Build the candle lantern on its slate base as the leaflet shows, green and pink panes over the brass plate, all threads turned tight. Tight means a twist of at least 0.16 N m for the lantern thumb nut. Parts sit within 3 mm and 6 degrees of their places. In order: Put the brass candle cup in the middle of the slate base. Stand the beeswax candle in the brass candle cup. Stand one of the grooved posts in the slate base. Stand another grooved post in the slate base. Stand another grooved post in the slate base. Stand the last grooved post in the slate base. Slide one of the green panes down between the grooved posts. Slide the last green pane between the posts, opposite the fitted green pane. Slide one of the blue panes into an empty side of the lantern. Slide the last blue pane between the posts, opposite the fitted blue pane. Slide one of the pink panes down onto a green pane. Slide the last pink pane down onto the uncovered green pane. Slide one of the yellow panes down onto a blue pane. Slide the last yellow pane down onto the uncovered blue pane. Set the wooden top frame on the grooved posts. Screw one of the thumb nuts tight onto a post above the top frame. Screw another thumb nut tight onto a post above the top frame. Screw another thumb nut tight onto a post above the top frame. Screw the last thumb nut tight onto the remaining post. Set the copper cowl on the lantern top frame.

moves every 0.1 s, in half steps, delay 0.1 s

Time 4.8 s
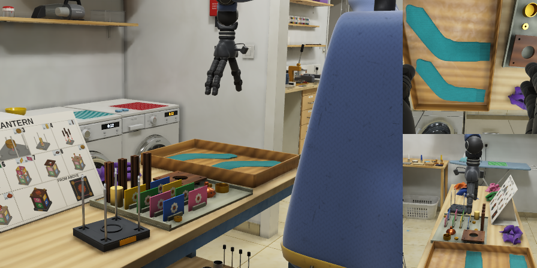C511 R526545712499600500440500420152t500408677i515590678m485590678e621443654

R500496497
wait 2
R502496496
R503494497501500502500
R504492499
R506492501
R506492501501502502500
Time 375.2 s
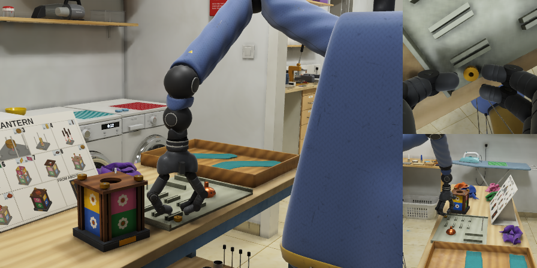C511 R487619576500600500595500531027t500475658i515523660m485524660e542467641

hold
hold
hold
Rt500504501i500496501m500494500
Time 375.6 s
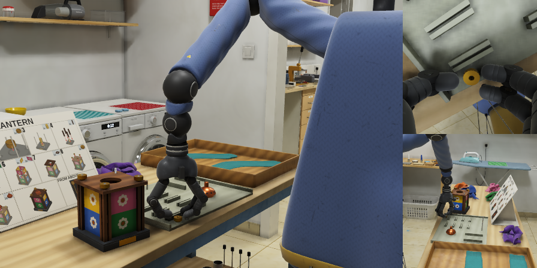C511 R487622576500600500595500531027t500475658i515523660m485524660e540468641

hold
Rt500504500i500495500
Rt500503500i500495500m500494500
Rt500503500i500495500m500494500
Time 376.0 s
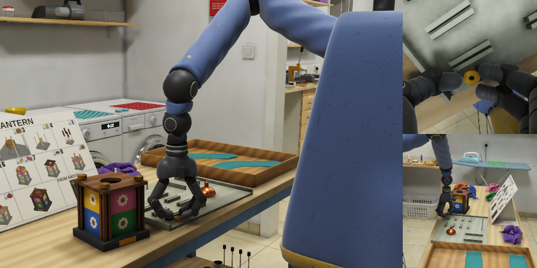C511 R487622576500600500595500531017t500479659i515519660m485518660e541468641

Rt500503500i500495500m500494500
Rt500504500i500495500m500494500
Rt500499500i500498500m500499500
Rt500501498i500498498m500498498
Rt500504497i500497497m500497497
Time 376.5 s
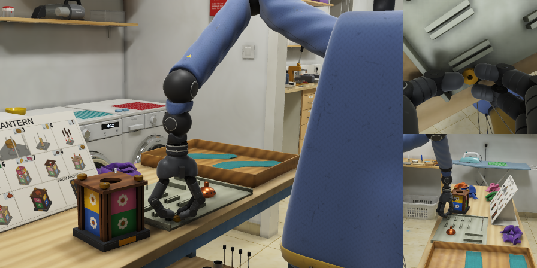C511 R487621576500600500595500531010t500481660i515515661m485513661e541468641

Rt500506496i500496497m500496497
Rt500506497i500496498
R500486497i500495498m500495498
R500466497
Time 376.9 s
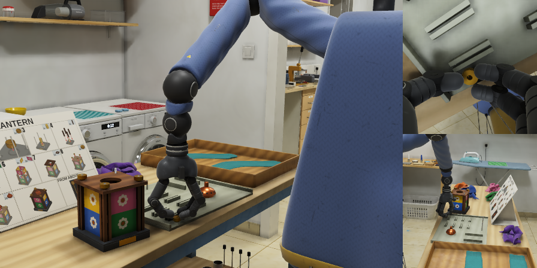C511 R487622576500600500595500531011t500480659i515514660m485513660e541468641

R500440497
R502416499e540446496
R495408497500486500500e540438489
R485418494500462500500e528442480
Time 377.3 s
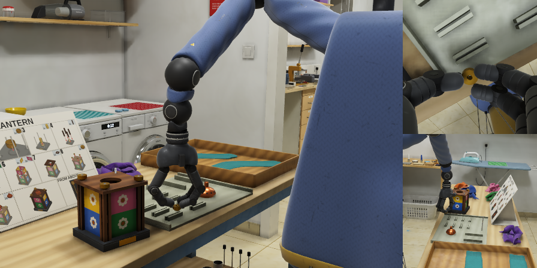C511 R487613576500600500595500531011t500480659i515514660m485513661e546460641

R471434493500444500500e513454474
R460440491500436500500e505460471
R454444491499436498500e498464468
R453446489499436498500e494464467
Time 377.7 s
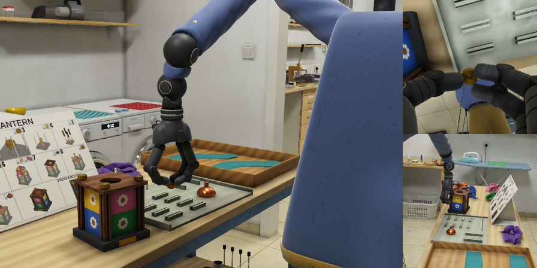C511 R483598575499600500582500557011t500480659i515514660m485513661e550449635

R453448489500436500500
R450450489500434500500
R448450490500436500500
R447450489500436500500e489468458
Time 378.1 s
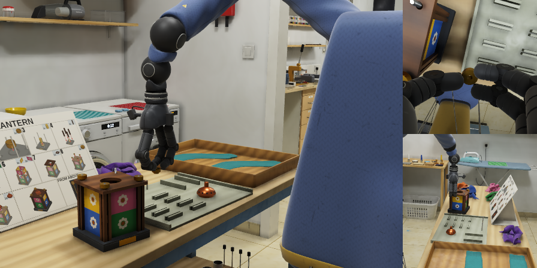C511 R471586573500600500542500591010t500480659i515514660m485513661e548441627

R447452489498436501500e489468455
R447452489500434503500
R447454489500434503500
R446456490500436500500
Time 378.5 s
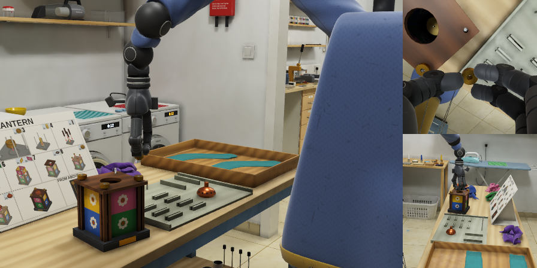C511 R460576571500600499496500600010t500480659i515514660m485513661e546434618

R444470488500438500500
R444488488500438500500
R460510491500454500500
R482528494500478500500e472512487
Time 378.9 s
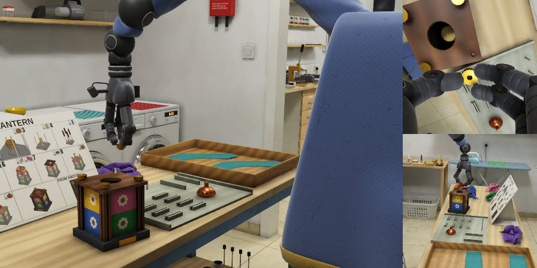C511 R449570570500600499452501588010t500480659i515514660m485513661e541430608

R497530497500494503500
hold
R503502497
hold
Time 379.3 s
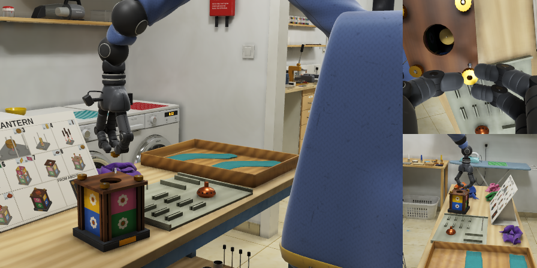C511 R446575569500600499443501582010t500480659i515514660m485513661e537432607

hold
hold
R500498497502500499500
R500500500503500495500
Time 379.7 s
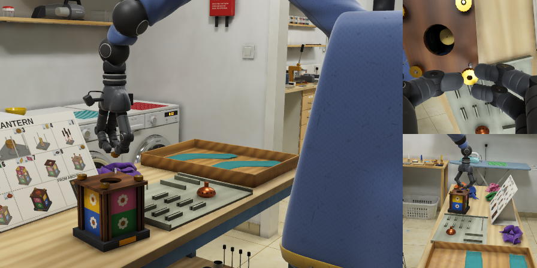C511 R446575569499600499443500582010t500480659i515514660m485513661e537432607

R499504498505500491500
R499506498505500493500
R499508498
R502508499
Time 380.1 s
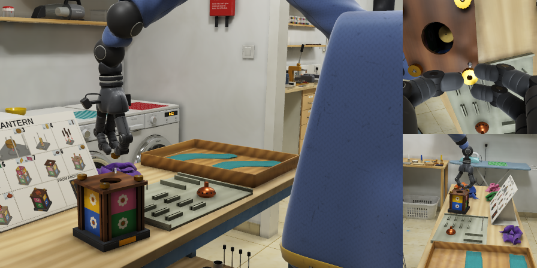C511 R446576570504600502443501582010t500480659i515514660m485513661e534432603

R503508497
R502508496
R499510496
R499510496
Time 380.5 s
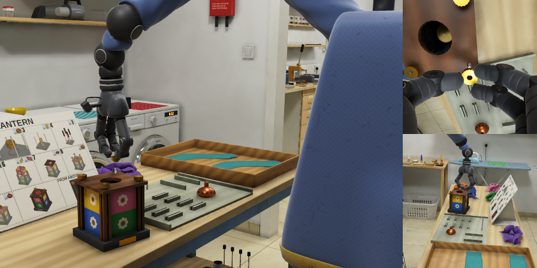C511 R446578570504600502443500582010t500480659i515514660m485513661e533433603

R500508497
R500508497
R500508497
R500508497
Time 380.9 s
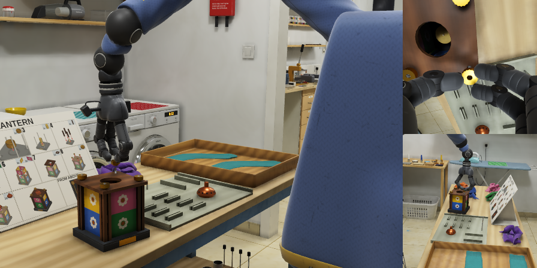C511 R446581570504600502443500582010t500480659i515514660m485513661e532434604

R500508497
R500508497
R502510496
R502494499
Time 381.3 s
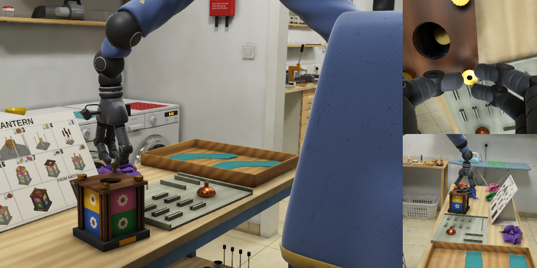C511 R446583570504600502443500582011t500480659i515514660m485513661e531436604

hold
R500490497
hold
hold
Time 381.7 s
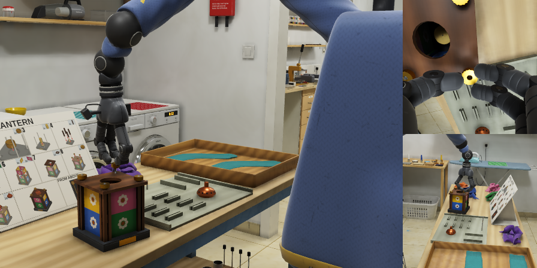C511 R446582570504600502443500582010t500480659i515514660m485513661e531435604

hold
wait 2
R502498499
R502500499
hold
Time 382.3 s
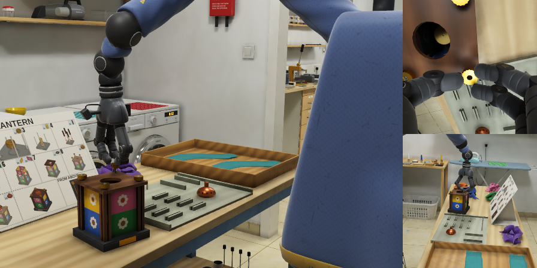C511 R446583570504600502443500582010t500480659i515514660m485512661e531435604

R500502497
hold
hold
hold
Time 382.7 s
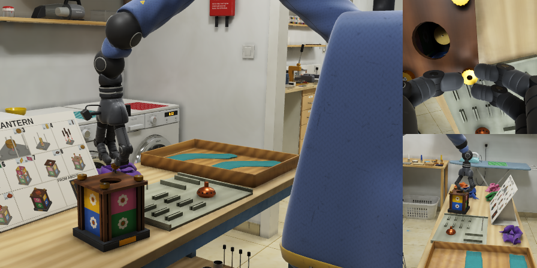C511 R446583570504600502443500582010t500480659i515514660m485512661e531436604

hold
hold
R502500499
hold
R502502496
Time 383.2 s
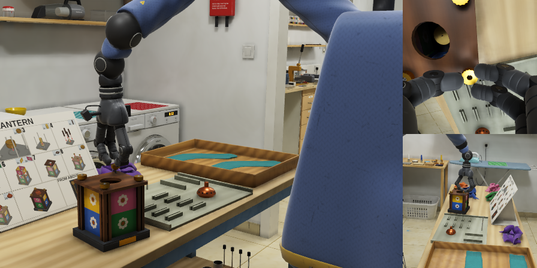C511 R446583570504600502443500582010t500480659i515514660m485512661e531436604

hold
hold
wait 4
R500500497
hold
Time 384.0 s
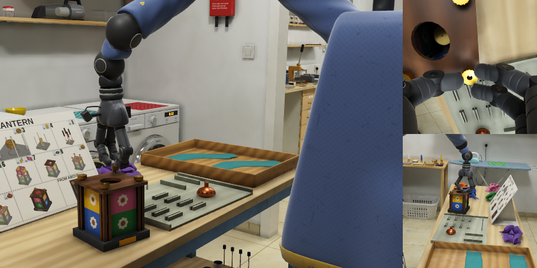C511 R446584569504600502443500582010t500480659i515514660m485512661e531436604

R500500497
R500500497
hold
R502500499
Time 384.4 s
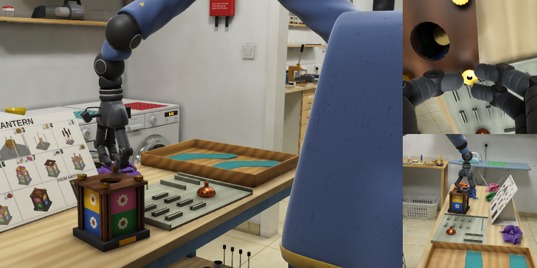C511 R446584569504600502443500582010t500480659i515514660m485512661e530436604

R502500499
R500502497
hold
hold
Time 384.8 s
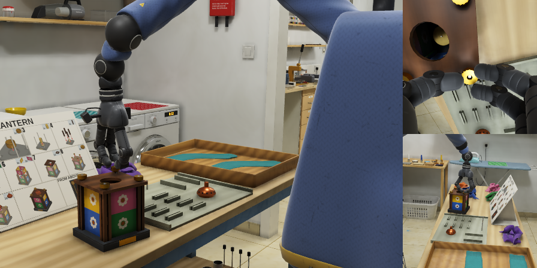C511 R446585569504600502443500582010t500480659i515514660m485512661e530437604

hold
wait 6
R502500499498500504500
R503500497496502508500
R503500497498514507500
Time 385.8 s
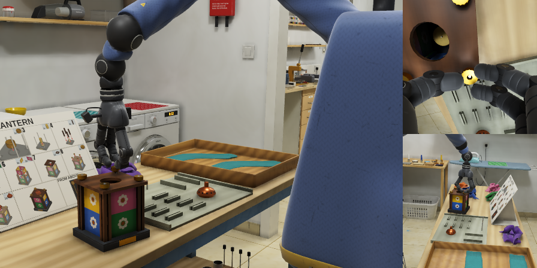C511 R446585570502600501443500582010t500480659i515514660m485512660e531437605

R500500497500532503500
R500500497500554500500
R499500496500572500500
R499500496501588502500
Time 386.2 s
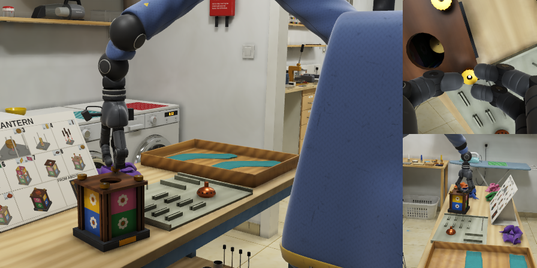C511 R446585570500600500462500593010t500480659i515514660m485512660e532439610

R497500497501600502500e495536532
R497500497501606502500
R497500497500608500500
R496500498500608500500e492540532
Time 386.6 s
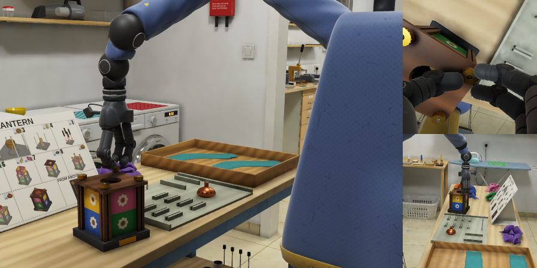C511 R446585569500600500529500596010t500480659i515514660m485512660e532446617

R496500498501608502500
R496500498501606502500
R497500500501604502500e494538525
R496500501500604500500
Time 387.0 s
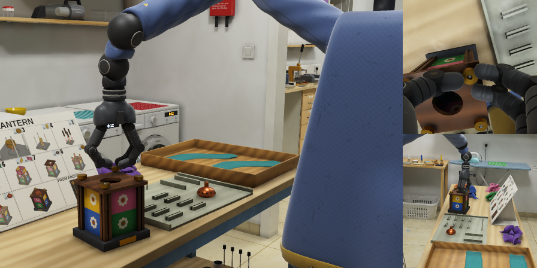C511 R446585569499600500587501549010t500481659i515515661m485513660e532453623

R496500501500604500500
R498500501500602500500e495536522
R498500501501602502500
R498500501503602500500
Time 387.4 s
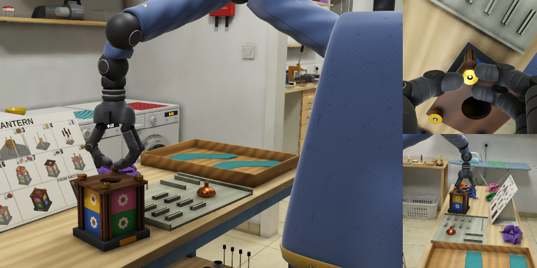C511 R446585570500600500595500469010t500481659i515515661m485513660e531460628

R500500503500604500500e495536519
R501500502500604500500
R501500502500604500500
R501500502502602499500e496530514
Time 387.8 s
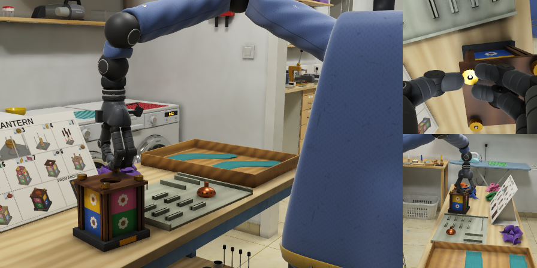C511 R446585570499600500549500413010t500481659i515515661m485513660e530466632

R503500500503602500500
R503500500503604500500
R503500500500604500500e497534515
R503500500500602500500
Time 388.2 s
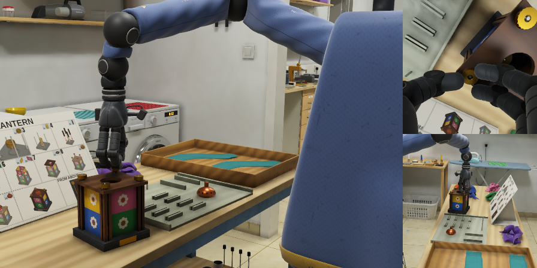C511 R446585570499600500487500401010t500481659i515515661m485513660e529472634

R504500499501602502500
R504500499501604502500i500493496e496530511
R503500497500602500500e497516505
R503502497500598500500e498490494
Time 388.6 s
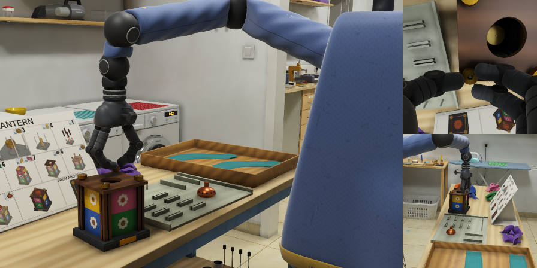C511 R446585570499600500418499443010t500481659i515515661m485513660e529478637

R503502497500592500500
R503500495500594500500e497512503
R502500496500598500500
R502500496500584500500
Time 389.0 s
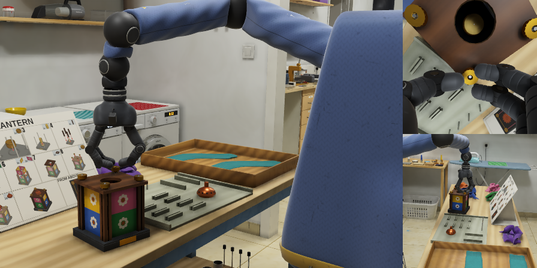C511 R446585570499600500400499507010t500481659i515515660m485513660e529478637

R502500496500546500500
hold
hold
R500498497
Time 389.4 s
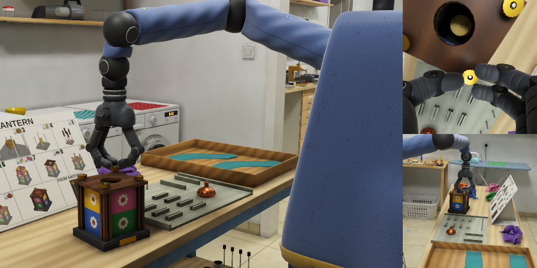C511 R446585570499600500406499535010t500481659i515515660m485513660e529481638

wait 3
R502500496t500505498i500494497e500494497
R502500496500498500500t500502499i500497499m500498499e499486493
Rt500499500i500501500m500501500e501480492
R502500496500496500500t500498500i500502500m500502500
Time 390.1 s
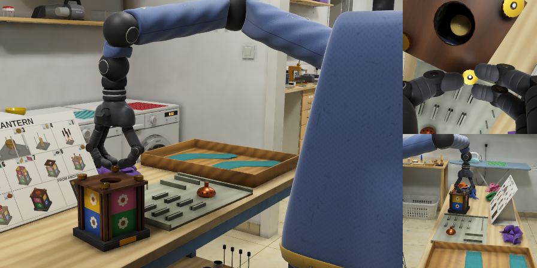C511 R446585570500600500406500535011t500481659i515515660m485513660e529478637

R502500496500492500500t500496500i500503500m500503500
R502500496500486500500t500495500i500504500m500504500
R500498497500470500500t500493500i500509500m500511500
R500498497500450500500t500496500i500507500m500509500
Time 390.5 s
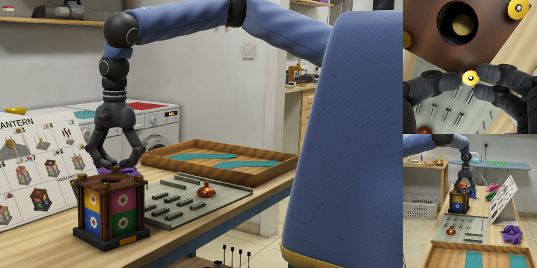C511 R446585570500600500405500531016t500478659i515517660m485515660e529477636

R500498497500426500500
R502498499500408500500
R500498500500402500500
R499500498500400500500e501478489
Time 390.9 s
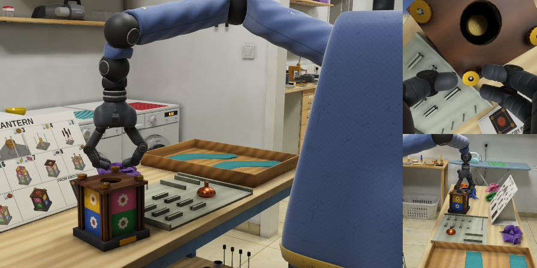C511 R446586570500600500401500489029t500473659i515524661m485524660e529474635

R499500498500400500500
R500498497500398500500e502474486
R502498499500398500500
R499498498500400500500e500474484
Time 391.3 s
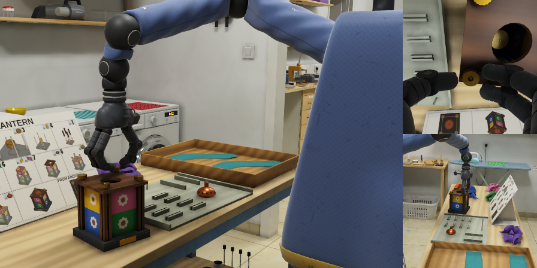C511 R446586570500600500440500420029t500473659i515525661m485525660e530469633

R499500498500400500500
R499500496500400500500e499474483
R500500497500400500500
R500498497500400500500
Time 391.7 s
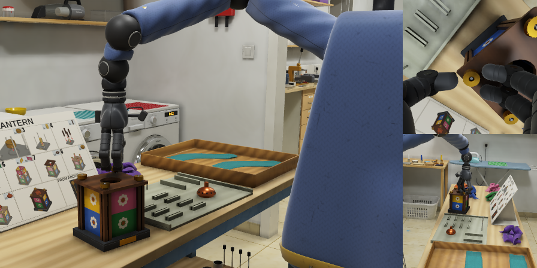C511 R446586570500600500508500400029t500473659i515525661m485525660e530463630

R499498498500400500500e501472479
R499498496500398500500
R499498496500396500500
R500500497500394500500e498470476
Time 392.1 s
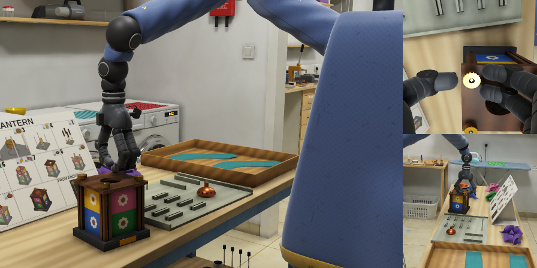C511 R446586570500600500573500431029t500473659i515525661m485525660e531456625

R500500497500394500500
R502498496500396500500
R501500494500396500500e500470472
R499498496500394500500
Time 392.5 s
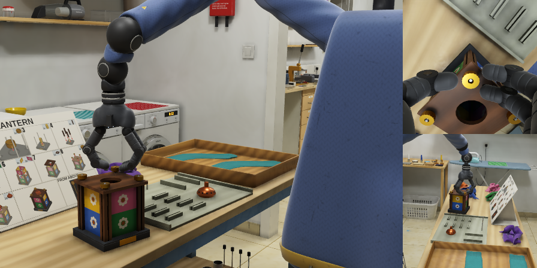C511 R446587570500600500600500500029t500473659i515525661m485525660e531450620

R502498496500394500500
R502498496500396500500e500470469
R503500497500396500500
R503498497500394500500e500470464
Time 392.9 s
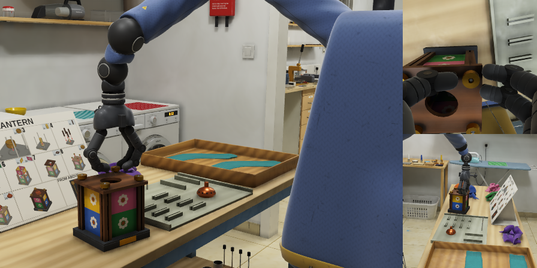C511 R446587569500600500578500562029t500473659i515525661m485525660e531442612

R503500497499394498500
R502498499499394498500e497472461
R502500499500396500500
R502498496498396501500
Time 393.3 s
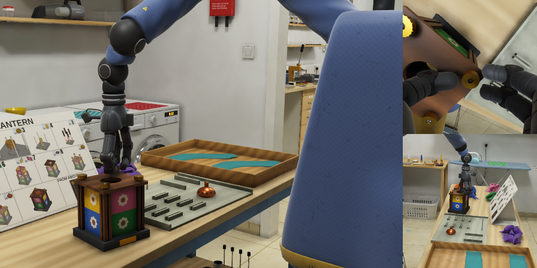C511 R446588570500600500504500600029t500473659i515525661m485525660e531436604

R502498496498394501500e497476458
R502498499500402500500
R502498499500438500500
R502498499500476500500
